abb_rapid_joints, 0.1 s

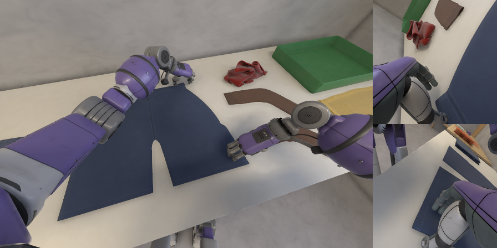R joints 52 63 -45 118 96 -73 -70, 331 -182 31, 0 1 -100, -31 95 1, 56, tips 15 11 124, 21 82 125, 4 83 125, -12 83 122. L joints 78 12 -38 56 52 -57 -55, 687 71 33, 32 13 -94, -40 92 -1, 56, tips 15 -11 124, 21 -82 125, 4 -83 125, -12 -83 122. Torso joints 423. Base. Head 5 58. Camera 158 6 490, 53 5 -85, 9 -100 0
T_ROB_R: MoveAbsJ [52.3,62.9,-44.8,117.7,96.0,-72.5,-70.1], vmax, fine, tool0;
T_ROB_R: g_MoveTo 56.0;
T_ROB_R: Set_thumb [15.0,11.3,124.4];
T_ROB_R: Set_index [21.0,82.0,125.4];
T_ROB_R: Set_middle [4.1,82.7,125.4];
T_ROB_R: Set_ring [-12.4,83.2,121.7];
T_ROB_L: MoveAbsJ [78.3,12.4,-38.0,56.3,51.8,-57.2,-54.8], vmax, fine, tool0;
T_ROB_L: g_MoveTo 56.1;
T_ROB_L: Set_thumb [14.6,-11.2,124.0];
T_ROB_L: Set_index [21.0,-82.0,125.3];
T_ROB_L: Set_middle [4.1,-82.6,125.3];
T_ROB_L: Set_ring [-12.4,-83.0,121.6];
Set_torso [423.3];
Set_base [0.0,0.0,0.0];
Set_head [5.1,58.0];

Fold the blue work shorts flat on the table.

T_ROB_R: MoveAbsJ [51.5,62.1,-45.4,116.7,95.0,-71.7,-71.0], vmax, fine, tool0;
T_ROB_R: g_MoveTo 56.3;
T_ROB_R: Set_thumb [15.2,11.4,124.5];
T_ROB_R: Set_index [21.0,82.2,125.5];
T_ROB_R: Set_ring [-12.5,83.0,121.7];
T_ROB_L: MoveAbsJ [78.1,12.3,-37.7,54.1,53.5,-56.2,-58.2], vmax, fine, tool0;
T_ROB_L: g_MoveTo 56.4;
T_ROB_L: Set_thumb [14.7,-10.9,124.0];
T_ROB_L: Set_index [20.9,-82.4,125.4];
T_ROB_L: Set_middle [4.1,-82.0,124.8];
T_ROB_L: Set_ring [-12.5,-83.2,121.6];
Set_base [-0.1,-0.1,0.0];
